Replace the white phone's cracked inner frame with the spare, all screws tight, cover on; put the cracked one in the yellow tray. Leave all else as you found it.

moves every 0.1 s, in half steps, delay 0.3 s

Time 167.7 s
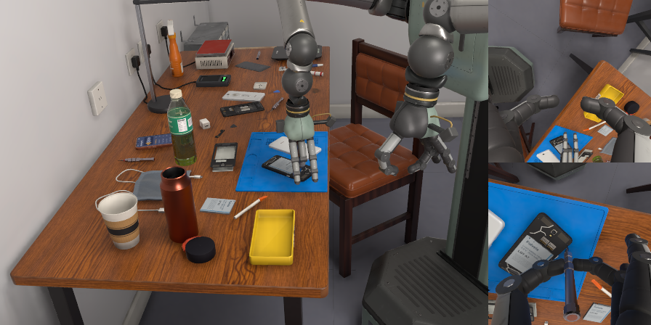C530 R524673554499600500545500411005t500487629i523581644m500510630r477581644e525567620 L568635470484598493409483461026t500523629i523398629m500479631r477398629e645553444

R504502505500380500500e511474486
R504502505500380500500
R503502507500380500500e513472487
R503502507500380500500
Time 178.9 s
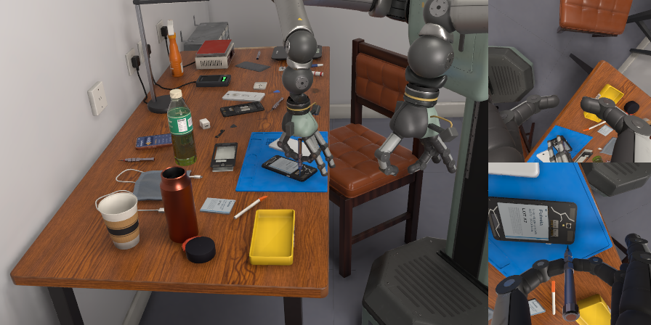C530 R524672554500600500570500428005t500487629i523581644m500510631r477581644e523572622 L568635470484598493409482461026t500523629i523398629m500479631r477398629e645553444

R498498503500618500500
R498498503500618500500e501496498
R500498504500620500500
R501498505500620500500e497514501
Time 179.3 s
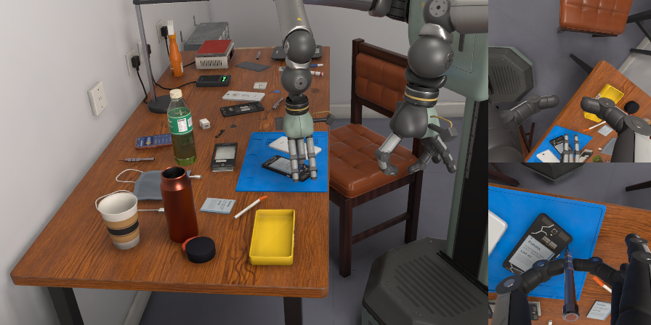C530 R523672554500600500477500403005t500487629i523581644m500510631r477581644e523572622 L568635470484598493409482461026t500523629i523398629m500479631r477398629e645553444

R501500505500612500500
R500498504500570500500
R501498503500524500500
hold
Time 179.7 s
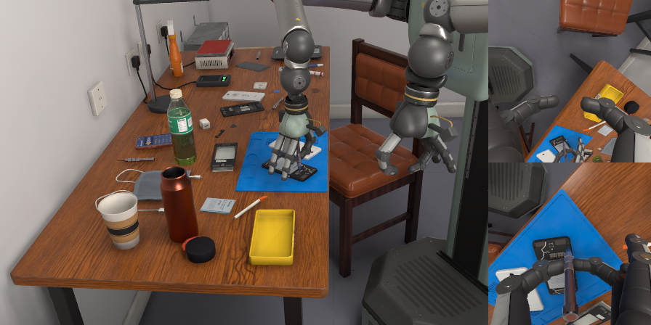C530 R523672555500600500413500451005t500487629i523581644m500510631r477581644e523574623 L568635470484598493409482461026t500523629i523398629m500479631r477398629e645553444

hold
R503508502
R503516502
R501512503
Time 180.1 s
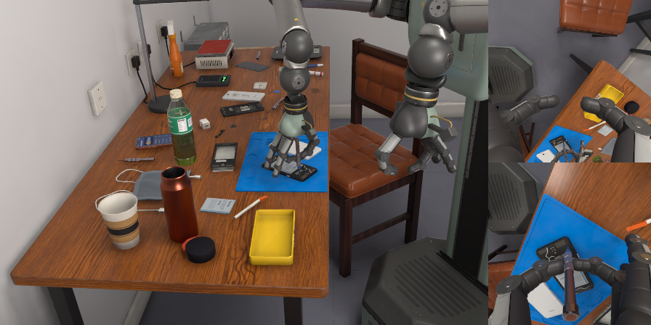C530 R523672555500600500411500455005t500487629i523581644m500510631r477581644e523575623 L568635470484598493409483461026t500523629i523398629m500479631r477398629e645553444

R501502503499492502500
R502504501500450500500e503488490
R500504500500406500500
R501502498500384500500
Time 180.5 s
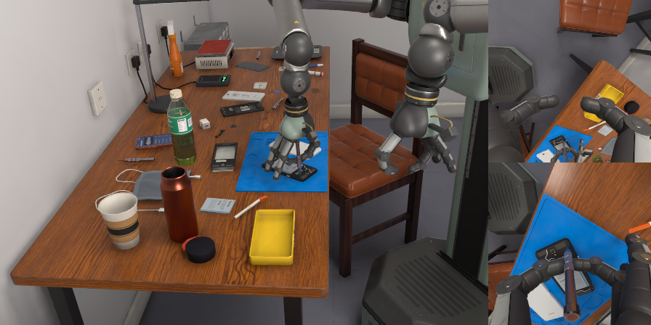C530 R523673555500600500412500453005t500487629i523581644m500510630r477581644e522576623 L568635470484598493409482461026t500523629i523398629m500479631r477398629e645553444

R503502499500380500500e505478491
R503504502500380500500
R503504502500382500500e507476488
R503502502498380499500
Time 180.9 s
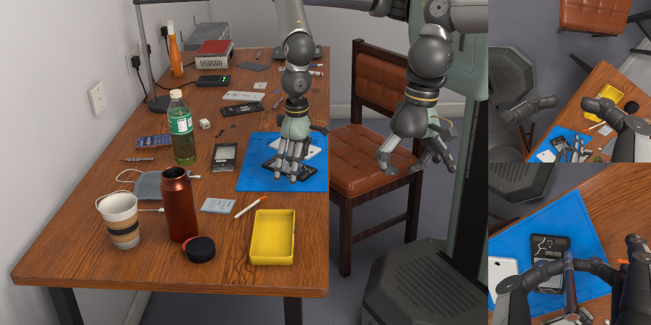C530 R523673554499600500481500402005t500487629i523581644m500510630r477581644e524571621 L568635470484598493409482461026t500523629i523398629m500479631r477398629e645553444

R505502503498380499500e509474489
R505504503500378500500
R504504505500378500500
R504502505500380500500e510478487
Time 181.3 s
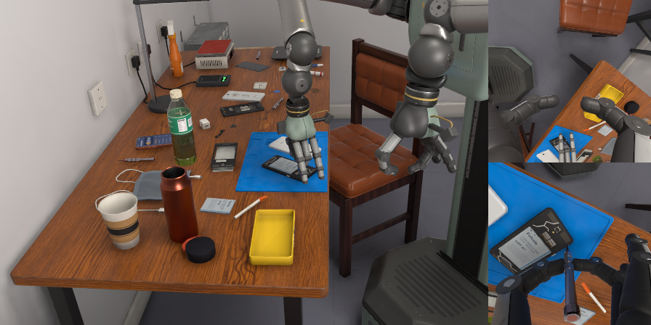C530 R524673554500600499555500416005t500487629i523581644m500510630r477581644e525565619 L568635470484598493409482461026t500523629i523398629m500479631r477398629e645553444

R504502505498380499500
R503502507498380499500e514472485
R503502507500380500500
R501502505500382500500
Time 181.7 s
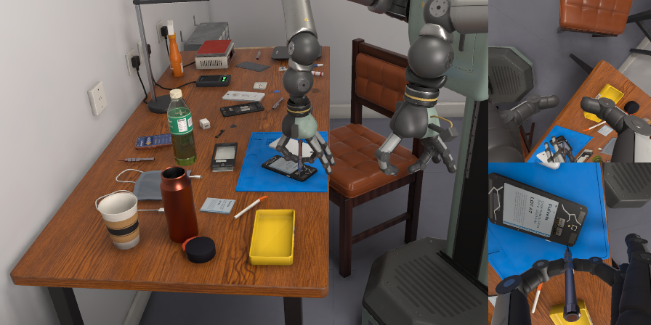C530 R524673554500600499600500502005t500487629i523581644m500510630r477581644e527560617 L568635470484598493409483461026t500523629i523398629m500479631r477398629e645553444

R501502505500384500500e505494491
R500502507498386499500
R499502506498386499500e501502498
R499504506500386500500e500502496
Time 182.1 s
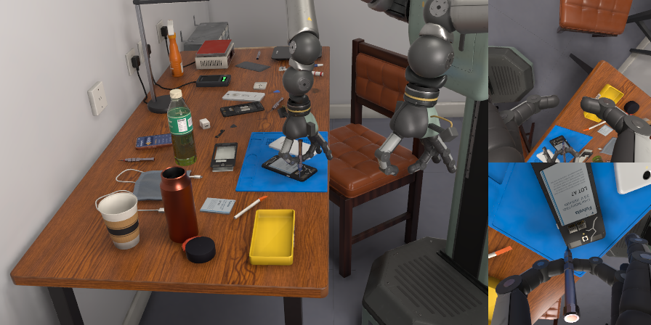C530 R525673555500600500563500577005t500487629i523581644m500510630r477581644e530555615 L568635470484598493409483461026t500523629i523398629m500479631r477398629e645553444

R500502504500386500500e497508498
R498502503500384500500
R498504503500386500500e497508498
R498502503500386500500e497510498
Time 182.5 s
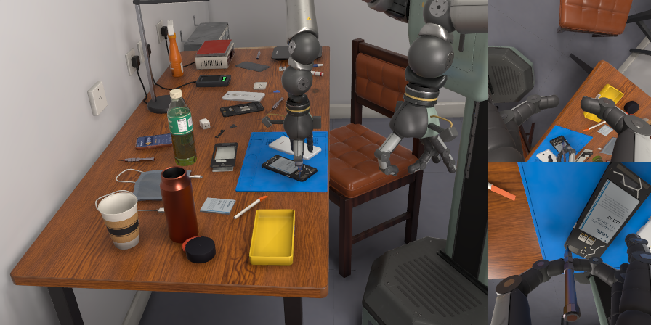C530 R524673555500600500494500600005t500487629i523581644m500510630r477581644e530554615 L568635470484598493409482461026t500523629i523398629m500479631r477398629e645553444

R498502503501384498500e497510498
R497502501500386500500
R497502501500384500500
R500502500500406500500
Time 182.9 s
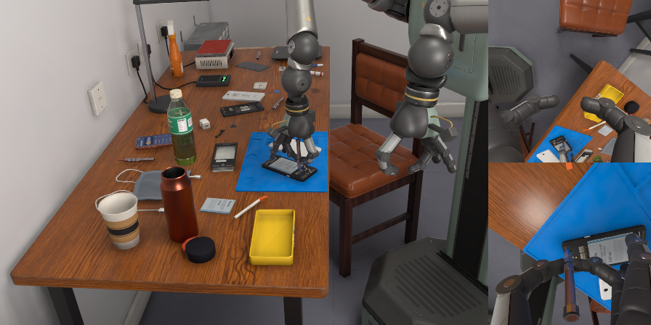C530 R523673555500600500415500552005t500487629i523581644m500510630r477581644e530555615 L568635470484598493409482461026t500523629i523398629m500479631r477398629e645553444

R502502501500454500500
R501502503
hold
hold
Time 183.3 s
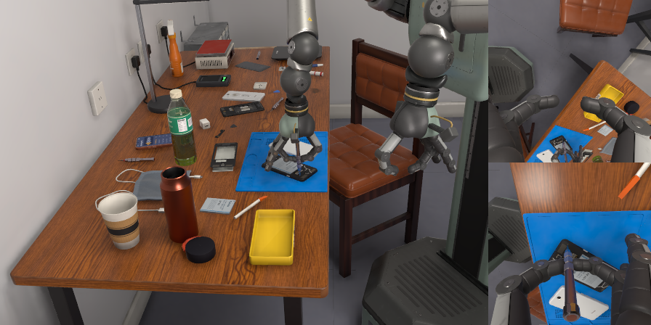C530 R523673555500600500400500503005t500487629i523581644m500510630r477581644e532552612 L568635470484598493409482461026t500523629i523398629m500479631r477398629e645553444

R501494503
R501486503500508500500e493508512
R502488501500548500500e476534528
R502496504500592500500e469552533
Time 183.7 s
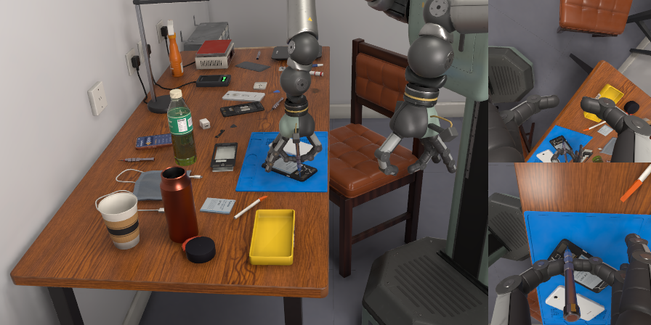C530 R523673555500600501400500503005t500487629i523581644m500510630r477581644e532551612 L568635470484598493409483461026t500523629i523398629m500479631r477398629e645553444

R503500507500614500500
R504498505500618500500
R506498501500618500500
R506498501500618500500
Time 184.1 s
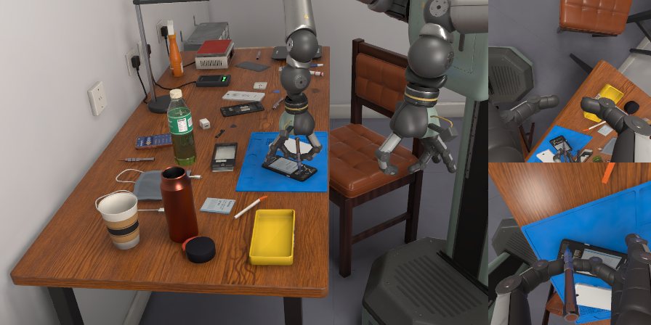C530 R523672555500600500418500557005t500487629i523581644m500510630r477581644e528559619 L568635470484598493409482461026t500523629i523398629m500479631r477398629e645553444

R504498500500620500500
R502500501502618501500e493522503
R504500500502618501500
R504498498500620500500e497514498
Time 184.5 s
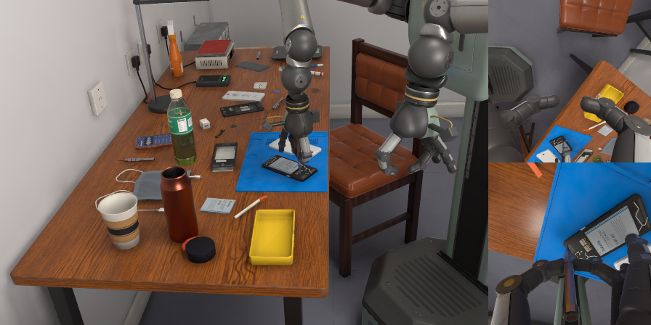C530 R524671555501600500492500600005t500487629i523581644m500510630r477581644e525566622 L568635470484598493409482461026t500523629i523398629m500479631r477398629e645553444

R503498499500620500500
R503498499500620500500
R503500499500618500500e495522501
R501500498500618500500e500508493
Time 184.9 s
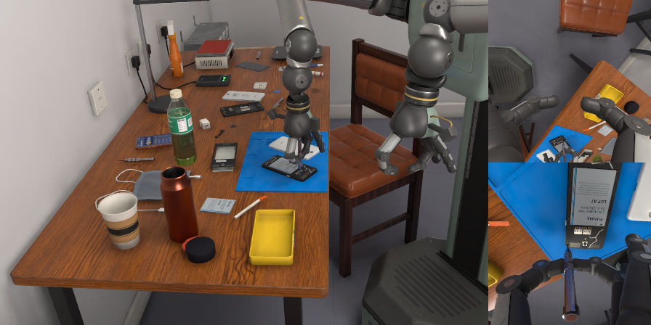C530 R524671555500600499580500560005t500487629i523581644m500510630r477581644e524569623 L568635470484598493409482461026t500523629i523398629m500479631r477398629e645553444

R499498497502616501500e502498489
R499498497502618501500
R498498499499620502500t500521485m500467466e498508499
R499500502500618500500e502492497
